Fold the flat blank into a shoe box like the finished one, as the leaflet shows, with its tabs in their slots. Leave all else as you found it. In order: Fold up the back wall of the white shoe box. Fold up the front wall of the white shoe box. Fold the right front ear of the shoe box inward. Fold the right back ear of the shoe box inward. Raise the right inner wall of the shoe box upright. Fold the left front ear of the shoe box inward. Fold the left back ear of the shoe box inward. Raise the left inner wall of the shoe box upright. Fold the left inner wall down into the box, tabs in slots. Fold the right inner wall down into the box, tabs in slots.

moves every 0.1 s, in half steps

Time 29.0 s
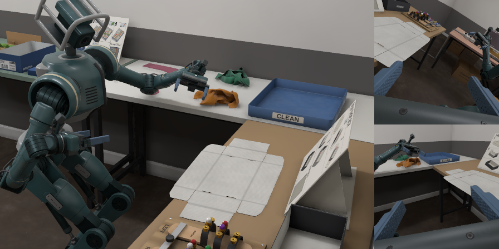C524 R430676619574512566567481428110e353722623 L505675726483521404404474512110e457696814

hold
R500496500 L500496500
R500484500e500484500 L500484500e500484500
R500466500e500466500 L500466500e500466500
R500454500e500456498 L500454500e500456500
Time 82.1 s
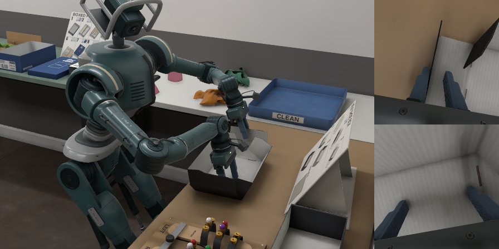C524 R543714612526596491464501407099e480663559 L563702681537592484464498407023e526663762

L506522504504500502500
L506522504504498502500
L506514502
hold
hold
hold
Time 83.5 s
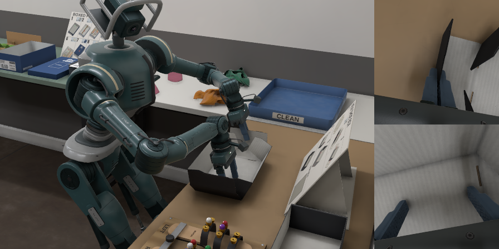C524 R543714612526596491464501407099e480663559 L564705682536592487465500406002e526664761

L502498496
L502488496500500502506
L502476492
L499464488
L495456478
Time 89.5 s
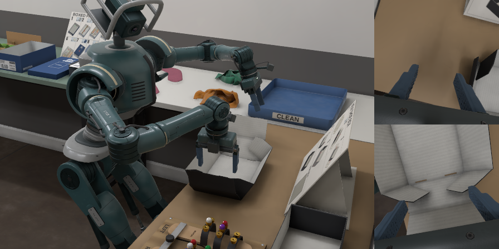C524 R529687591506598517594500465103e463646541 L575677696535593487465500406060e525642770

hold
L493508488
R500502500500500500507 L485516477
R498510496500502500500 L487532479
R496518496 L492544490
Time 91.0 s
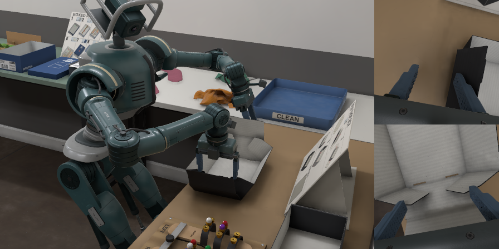C524 R529693592506598517593500464105e463648542 L566686673536593487465500406060e535647756

R509518530 L488494463
R509520530500498500486
R503524518500500500500
R500524506500500500480
R498524500
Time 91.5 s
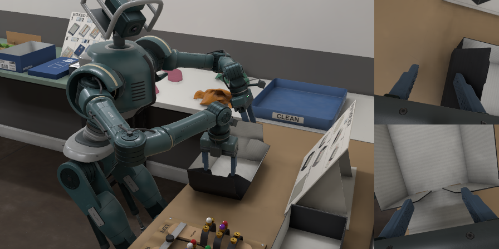C524 R531694597506598517594500465075e467649544 L565686670535593487465500406060e538648751

R498524498498500500479
R496524498
R496524498498500502481
R496526498 L500500498
R498524498500500502478
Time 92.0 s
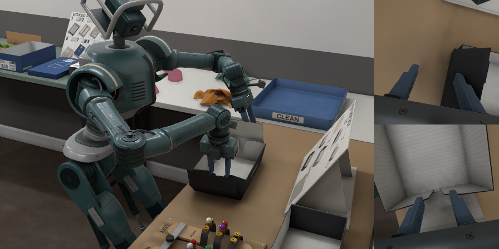C524 R531696597507598517594499465037e466650544 L565686670535593487465500406060e538648751

R496526498
R496524498
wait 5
L502502498
hold
hold
hold
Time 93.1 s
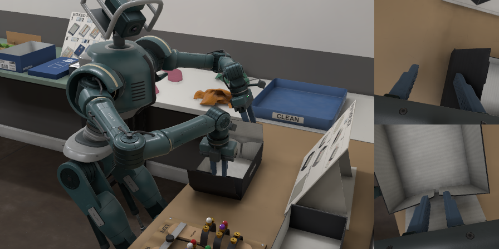C524 R531698597507598517594499465023e466651544 L565686670535593487465500406060e538648751

L493502474
L486506451
L484512449
L486520459500500500503
L489530468498500500503
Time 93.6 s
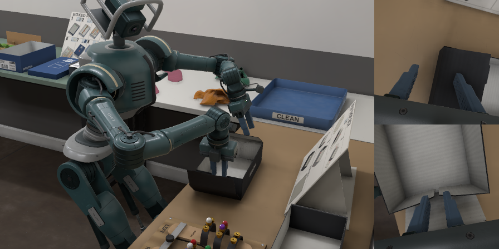C524 R531698597507598517594499465023e466651544 L562688661536593487465501406062e541650742

L491538474
L493542482500500500497
L496544490502500502485
L498544494500500502500
L500544498500500500486
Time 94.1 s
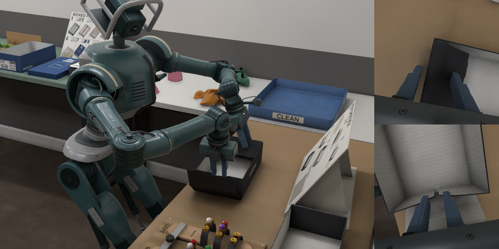C524 R531698597507598517594499465023e466651544 L560699656535593487465500406048e541655738

L502538502
L504532506500500500489
L506526510
L506524510502500500500
L507526516512494493500
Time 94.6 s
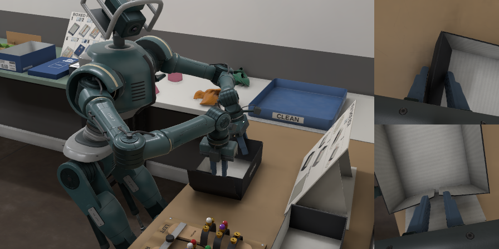C524 R531698597507598517594499465023e466651544 L561707658535593487465500406028e539659740

L509530520521490489500
R498512498 L507526514516492493497
R498506498 L504520506
R498500498 L502516502502500498490
R498490498500502502521 L502516502500500498484
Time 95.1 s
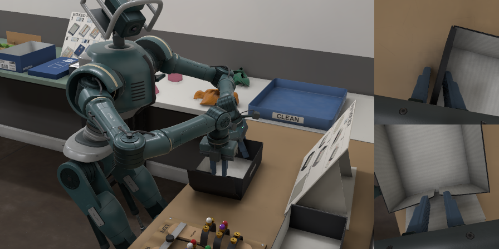C524 R531697597507598517594500465024e466651544 L561711661540592498470511405017e540660737

R496464494500516500500
R495436486502530496530 L504514502
R495432478502534494500 L504516502
R495444472502534496514
R493462466502534496500
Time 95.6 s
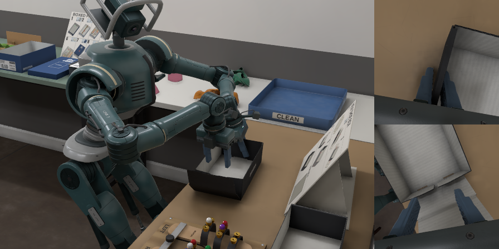C524 R529683592514598515582497443060e462645541 L561711660539592497470510405013e540660737

R494478460502536496500
R494488456502536496500
R496492456502534496500
R494494454502534496500
R494492454502534496500
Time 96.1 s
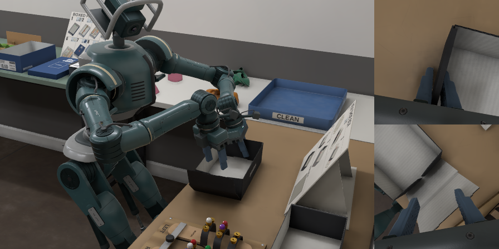C524 R527679580522597511559496419060e452644537 L561711660539592497470510405013e540660737

R494492454502536494500
R494492454502536494500
R492494454502534496500e468486493
R494494456502534496500
R492496454502536496500
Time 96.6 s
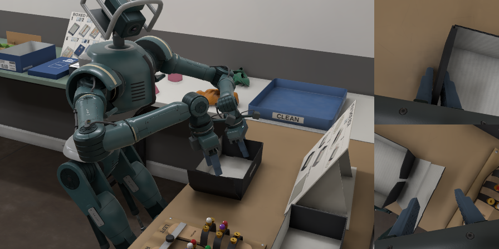C524 R525677568530595505528496404060e442641534 L561711660539592497470510405013e540660737

R490502454502534496500
R490514456502534496500
R488524459502534494500
R489534470502534496500
R493542480500536496500
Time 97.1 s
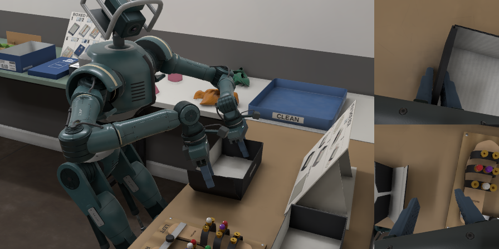C524 R522681556534594496495498400060e434642533 L561711660539592497470510405013e540660737

R498546492500534496500
R500546496502534496500
R502540498502528496500
R502530500502522496500
R502516500500512498500
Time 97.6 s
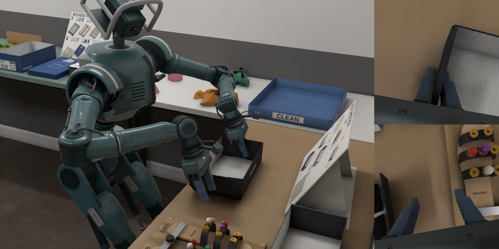C524 R522692555535593488467500406060e433645533 L561711660539592497470510405013e540660737

R502506500500504500500
hold
hold
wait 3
R504502500
hold
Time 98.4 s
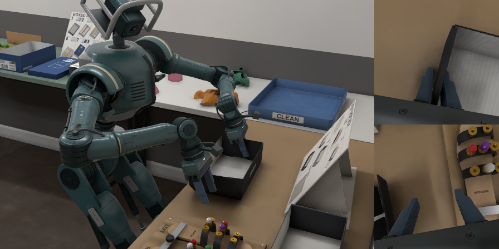C524 R522692555535593487465500406060e433645533 L561711660539592497470510405013e540660737

hold
hold
R509500518
R518498539
R527482559
R533468571
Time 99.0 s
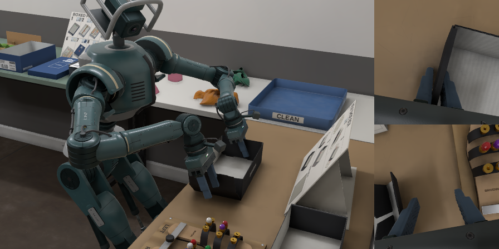C524 R525691563535593487465500406060e440647534 L561711660539592497470510405013e540660737

R533474573
R527490565e561500515
R525494561
R527492561
R527498559
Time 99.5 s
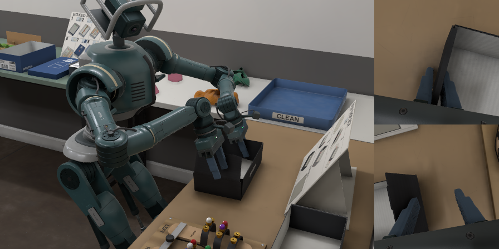C524 R532686582535593487465500406060e457647539 L561711660539592497470510405013e540660737

R526504557
R522512549
R518520541500500500503
R513532531
R509540524
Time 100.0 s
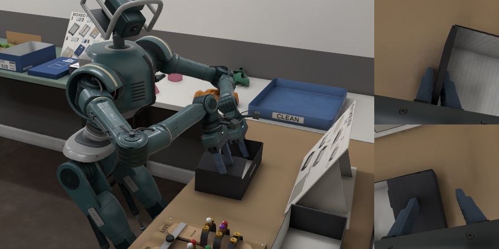C524 R537690594535593486464500407062e468651545 L561711660539592497470510405013e540660737

R507544516
R506546510500498500485
R504544504
R502544500500500500479
R500538496
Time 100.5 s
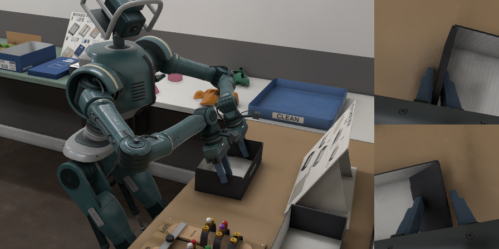C524 R538701597536593487465500406040e469656547 L561711660539592497470510405013e540660737

R498532494500500502488
R498526490
R497526488498500500500
R495526484488506503500
R493530480478510507497e519502513
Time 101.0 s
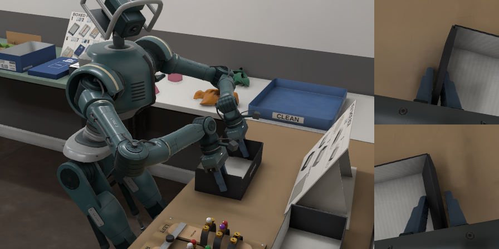C524 R537708594534592483463496407029e467659547 L561711660539592497470510405013e540660737

R495526484482508505500e518500511
R498520492 Le500502496
R500518496498500500490
hold
R500516496
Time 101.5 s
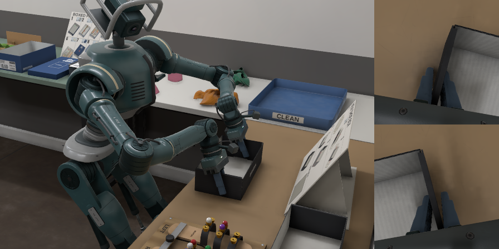C524 R536711593531592475460488409016e470659549 L561711660539592497470510405013e540660737

hold
R502516496498500498493
hold
R502516496
hold
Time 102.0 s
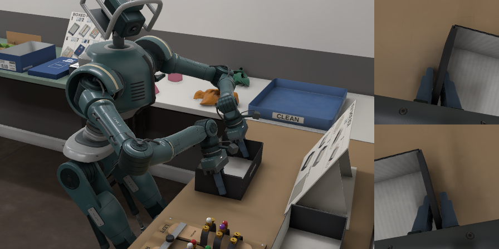C524 R536711593531592476460490409013e470659549 L561711660539592497470509405013e540660737

hold
R502518496
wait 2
R502524496 L504522502
R502530496 L504530502
R502536496 L504534502
R502540496 L504540502
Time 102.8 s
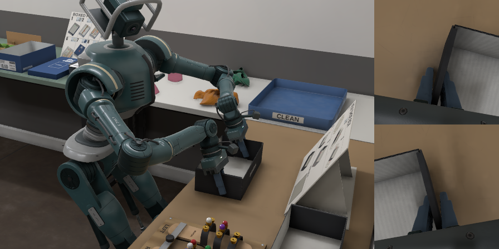C524 R536711593531592477460490409013e469659549 L561711660539592497470509405013e540660737

R502542496
R502542496494500500510 L504542502504500494510
R502542496494500500509 L504540502504500494509
L504538502
hold
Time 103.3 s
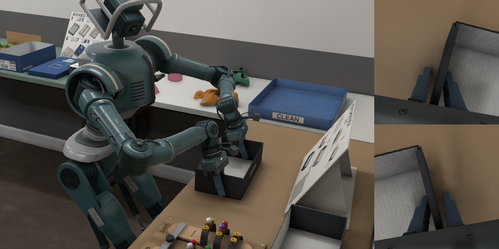C524 R535712593529593477461489409022e470659549 L561713661537593498470511405022e540660736

R504532494
hold
hold
R506520494494500492510 L506520500498500490510
R506506494494500490524 L506506500498500490524
R506486494 L506486500
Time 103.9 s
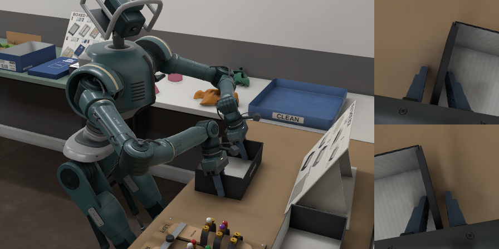C524 R535712593528593476461488409032e470659549 L561712661537593499469512406035e540660736

R504464498496500490521 L502462498494500492518
R500434506502498490500 L494434498492502494500
R493418512506496492512 L488418497490504496508
R493416514506496492500 L486416493490504500500e508460510
R495416516506496494511 L486416491490504502512
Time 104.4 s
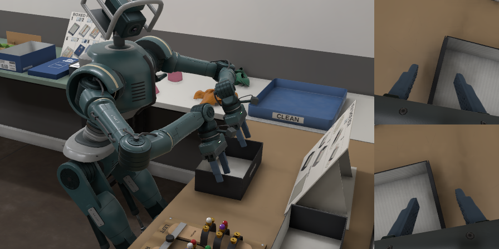C524 R534695594535591479462494408062e469653546 L559695660540591493468507406061e541653739

R501416522506496494500 L485416483492504500500
R505422526506498494509 L485422477494502500510
R507434526504498496500 L487434475494502500500
R507450520504498498500 L491452482494502500500
R505474512 L496474490
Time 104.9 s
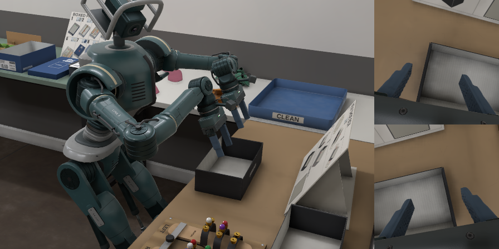C524 R535675600539591485465500406079e474645548 L556676655540590485465500406080e544645735

hold
hold
L500502500
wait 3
R498502500
hold
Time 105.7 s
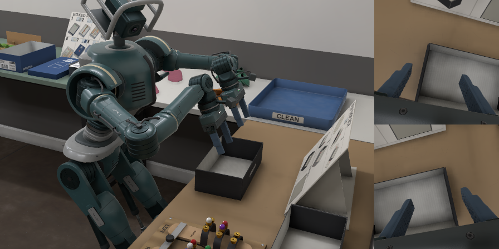C524 R535674601539591485465500406079e474645548 L555675655540590485465500406080e544645735

hold
hold
hold
hold
hold
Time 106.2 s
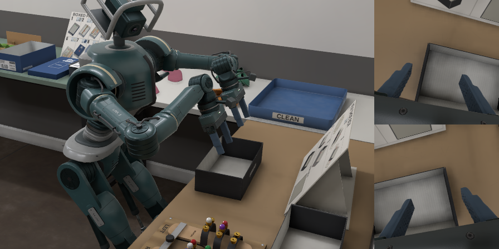C524 R535674601539591485465500406079e474645548 L555675655540590485465500406080e544645735

hold
hold
hold
hold
hold
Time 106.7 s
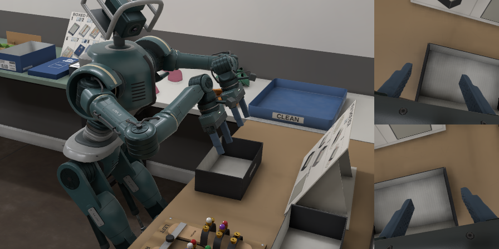C524 R535674601539591485465500406079e474645548 L555675655540590485465500406080e544645735

done
